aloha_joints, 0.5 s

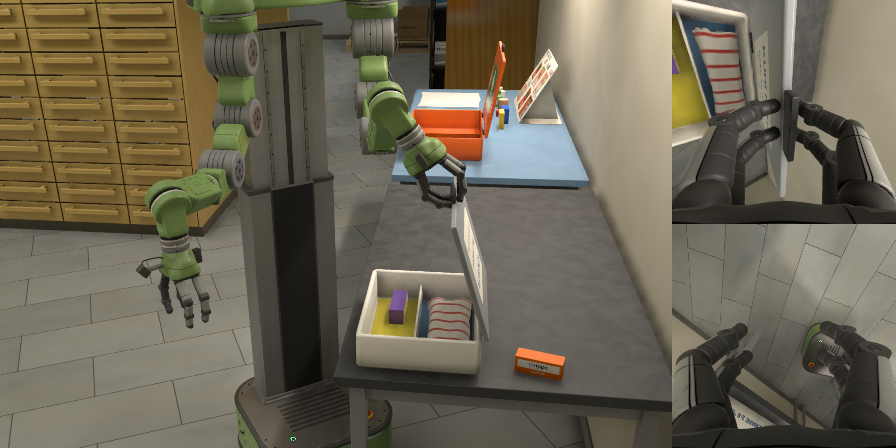R joints 38 -3 50 57 140 124 -93, 453 -467 139, 8 2 -100, -97 -21 -9, 80, tips 18 -48 146, 18 48 146, -18 48 146, -18 -48 146. L joints -25 21 39 65 81 148 0, 616 107 349, 34 47 -82, 47 67 58, 11, tips 18 15 144, 18 -12 143, -18 -12 143, -18 14 144. Torso joints 847. Base. Camera 1843 -751 939, -83 39 -40, 43 90 -3
[-0.433, 0.374, 0.685, 1.136, 1.422, 2.589, -0.002, 0.09, 0.018, 0.015, 0.144, 0.018, -0.012, 0.143, -0.018, -0.012, 0.143, -0.018, 0.014, 0.144, 0.663, -0.056, 0.865, 0.994, 2.451, 2.171, -1.624, 0.64, 0.018, -0.048, 0.146, 0.018, 0.048, 0.146, -0.018, 0.048, 0.146, -0.018, -0.048, 0.146, 0.847, 0.000, 0.000, 0.000]

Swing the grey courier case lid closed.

[-0.619, 0.293, 0.667, 1.145, 1.331, 2.673, 0.121, 0.20, 0.018, 0.021, 0.146, 0.018, -0.020, 0.147, -0.018, -0.020, 0.147, -0.018, 0.020, 0.147, 0.662, -0.056, 0.865, 0.994, 2.451, 2.171, -1.623, 0.63, 0.018, -0.048, 0.146, 0.018, 0.048, 0.146, -0.018, 0.048, 0.146, -0.018, -0.048, 0.146, 0.847, 0.000, 0.000, 0.000]
